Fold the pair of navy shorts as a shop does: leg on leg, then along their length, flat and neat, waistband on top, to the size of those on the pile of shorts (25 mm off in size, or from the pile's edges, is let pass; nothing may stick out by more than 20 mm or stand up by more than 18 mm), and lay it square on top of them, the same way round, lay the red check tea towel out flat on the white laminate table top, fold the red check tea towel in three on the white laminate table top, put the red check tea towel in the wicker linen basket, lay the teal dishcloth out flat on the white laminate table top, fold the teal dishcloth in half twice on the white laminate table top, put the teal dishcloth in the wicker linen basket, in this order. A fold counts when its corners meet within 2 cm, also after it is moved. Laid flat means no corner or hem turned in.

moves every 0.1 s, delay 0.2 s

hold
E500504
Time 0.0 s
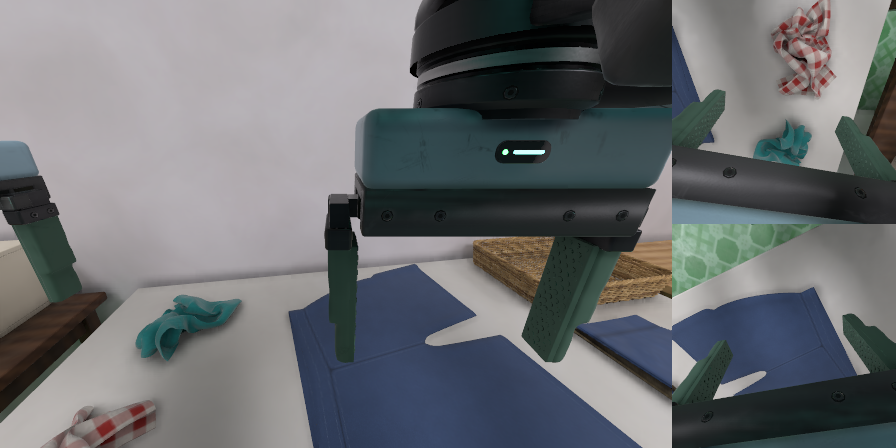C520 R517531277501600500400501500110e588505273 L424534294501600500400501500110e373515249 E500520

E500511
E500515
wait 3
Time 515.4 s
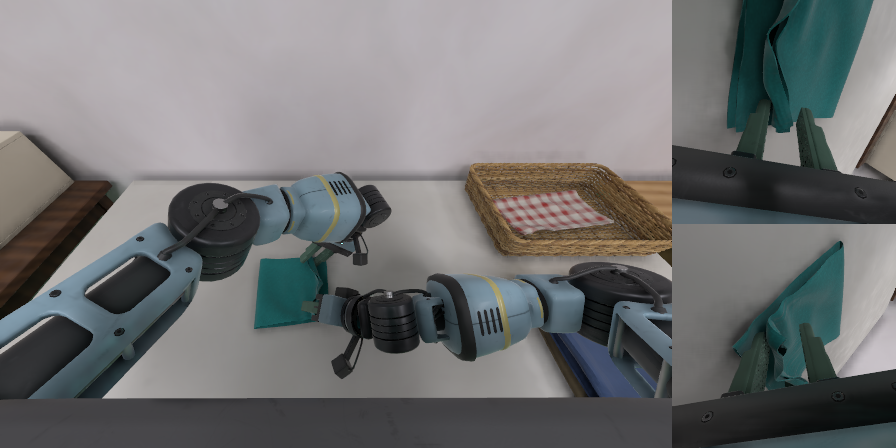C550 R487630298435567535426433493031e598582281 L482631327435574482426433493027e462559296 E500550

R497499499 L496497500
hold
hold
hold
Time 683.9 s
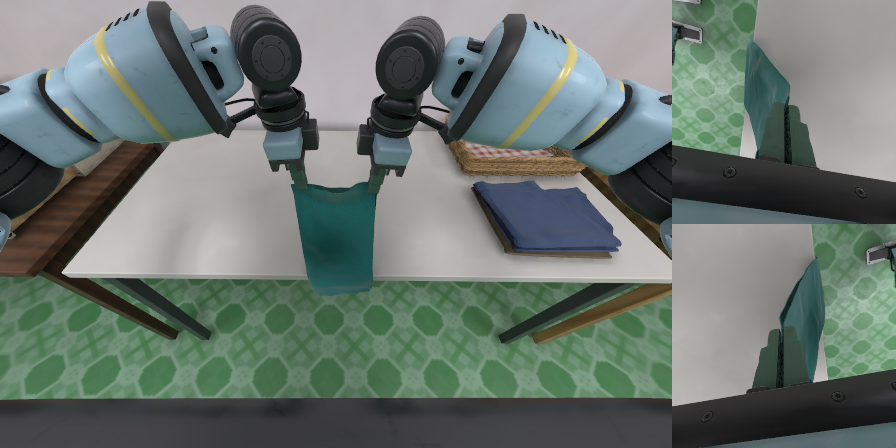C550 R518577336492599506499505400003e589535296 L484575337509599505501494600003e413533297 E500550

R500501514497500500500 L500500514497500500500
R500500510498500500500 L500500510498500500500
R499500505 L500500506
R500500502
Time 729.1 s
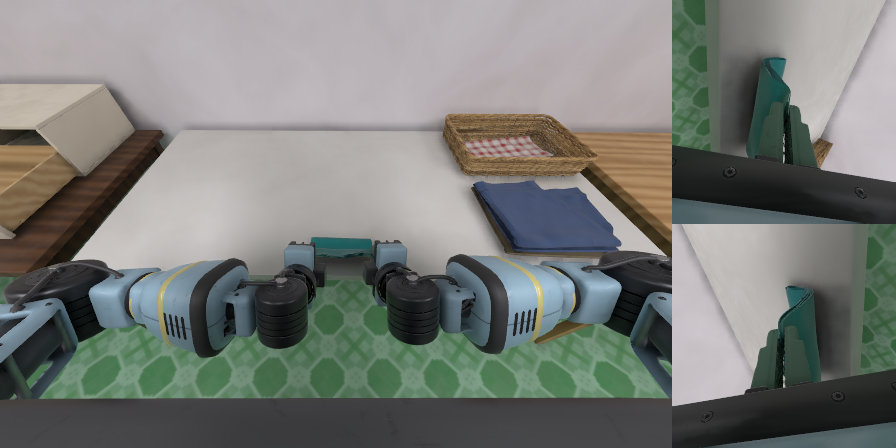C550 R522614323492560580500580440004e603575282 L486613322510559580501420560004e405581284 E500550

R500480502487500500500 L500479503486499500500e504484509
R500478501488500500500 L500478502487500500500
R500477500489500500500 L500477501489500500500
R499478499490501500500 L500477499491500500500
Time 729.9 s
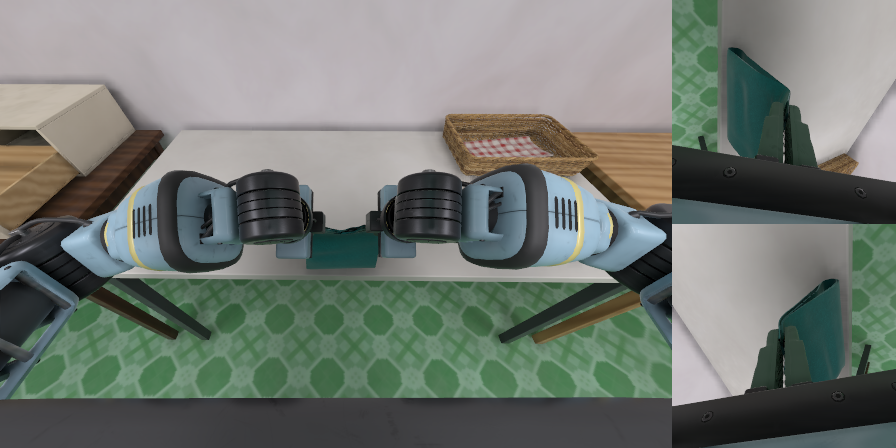C550 R522594325492585553499553415004e602560288 L486593325509584553501447585004e408567292 E500550

R500476496492500500500e496486505 L500476497492500500500e500469507
R499475496493500500500e496485504 L500476497494500500500e499469506
R500476496495500500500e496485504 L499476497495500500500e499469504
R500475497496500500500e498479503 L499475497495500500500e499469502
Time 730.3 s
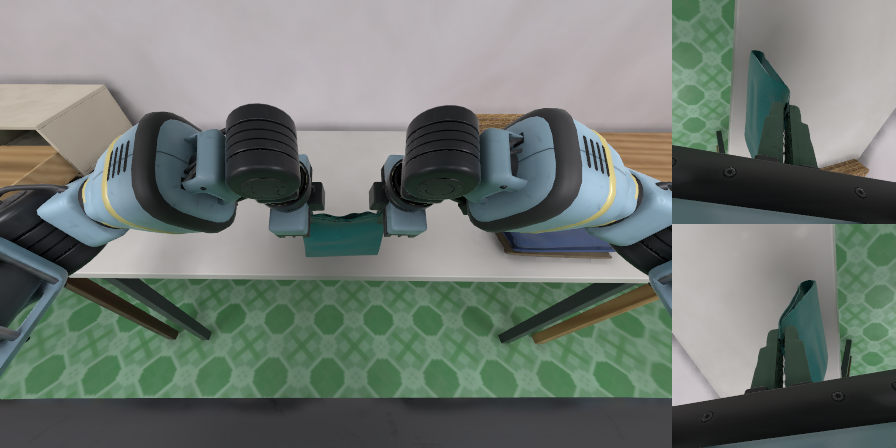C550 R522583323492591541499541409004e600553291 L487582323509591541501459591004e409556295 E500550

R500476496496500500500e500475502 L500476496495500500500e499469501
R500476496495500500500e499477501 L500476496496500500500e499469500
R500481497496500500500e499483500 L500480497497499500500e500476500
R499486498e500485500 L500485499497499500500e500483499
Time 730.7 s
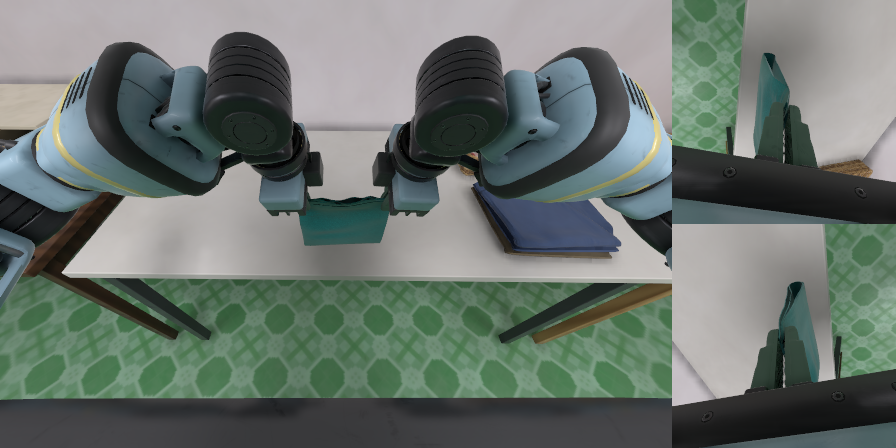C550 R522572322492593535499535406004e599544292 L486571321509594534502466594004e409542296 E500550

R500493499499500500500 L500494499498500500500
hold
hold
hold
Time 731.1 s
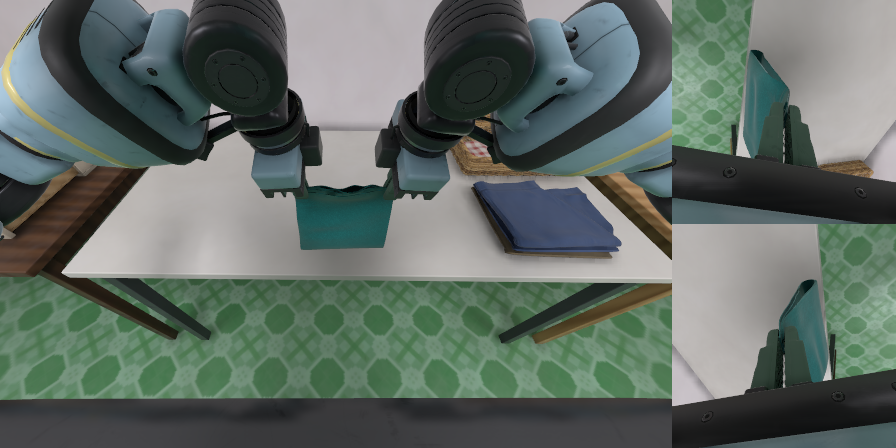C550 R522566321492595531499531405004e599537292 L486565321509595531501469595004e409535296 E500550

hold
hold
hold
hold
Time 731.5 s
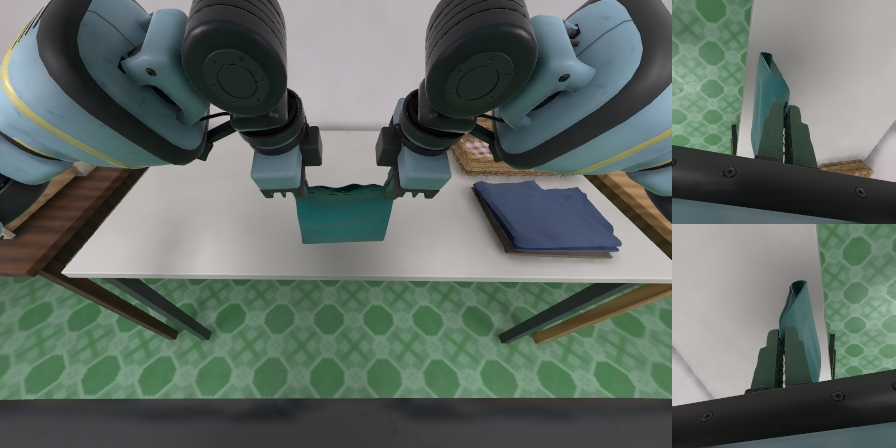C550 R522566321492595531499531405004e599537292 L486565321509595531501469595004e409535296 E500550

hold
hold
hold
hold
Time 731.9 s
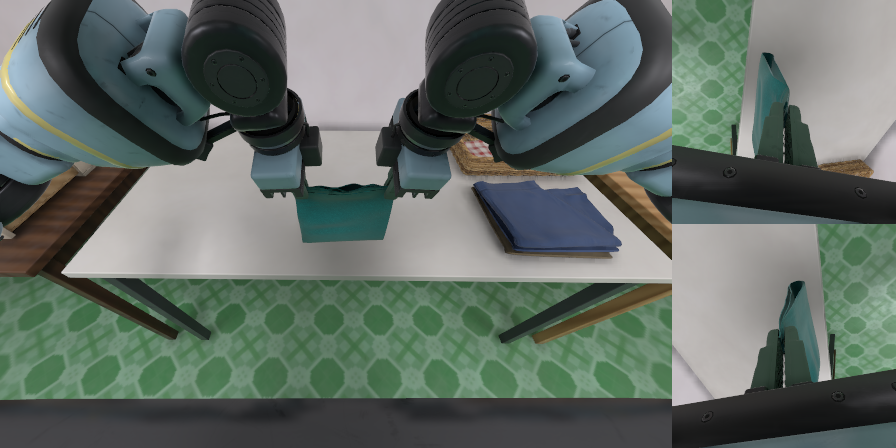C550 R522566321492595531499531405004e599537292 L486565321509595531501469595004e409535296 E500550

hold
hold
hold
hold
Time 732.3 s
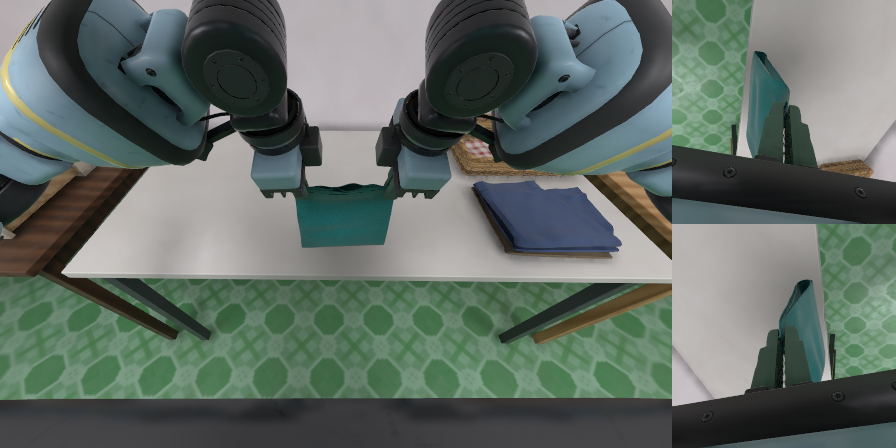C550 R522566321492595531499531405004e599537292 L486565321509595531501469595004e409535296 E500550

hold
hold
B501499500
B502496500
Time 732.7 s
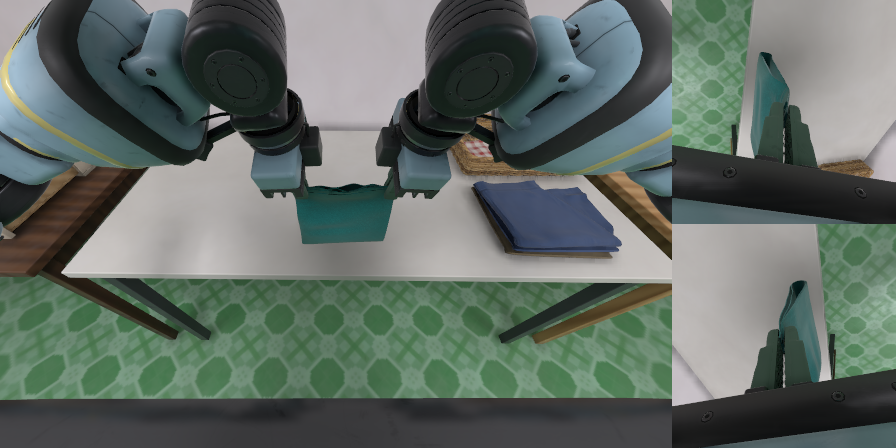C550 R522566321492595531499531405004e599537292 L486565321509595531501469595004e409535296 E500550

B503494500
B505491500
B507489500
B508487500
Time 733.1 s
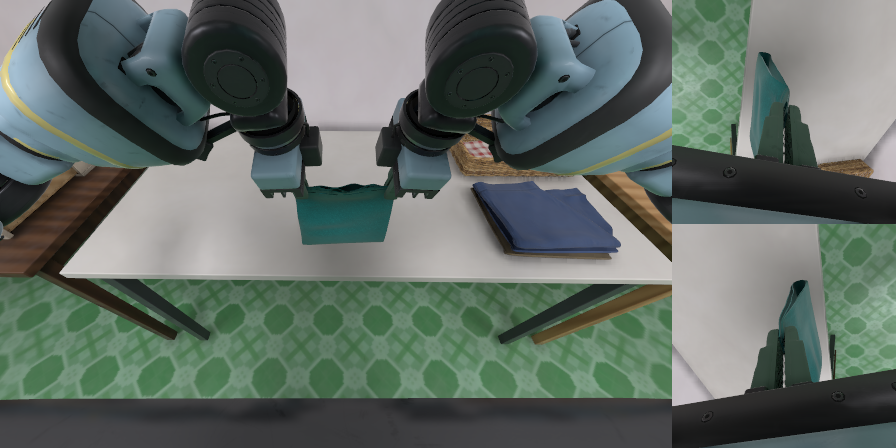C550 R522566321492595531499531405004e599537292 L486565321509595531501469595004e409535296 E500550

B509484500
B510482500
B511480499
B512478499
